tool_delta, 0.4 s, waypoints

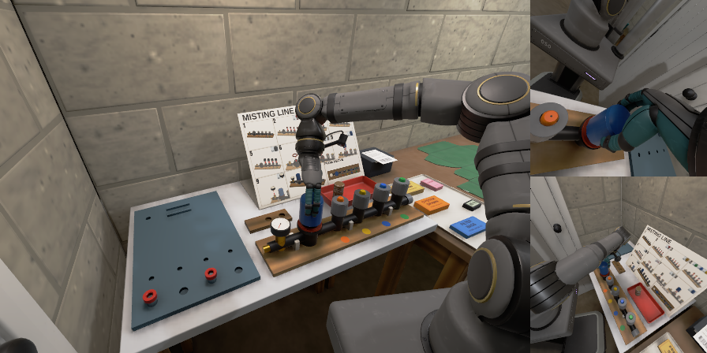R 98 338 454, 0 100 0, -17 0 -98, 45, tips 12 10 104, 20 68 105, 5 68 105. Camera 1283, -1 50 87, 100 3 0

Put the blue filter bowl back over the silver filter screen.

R501501502500500612485t503533491i498485498m500486496
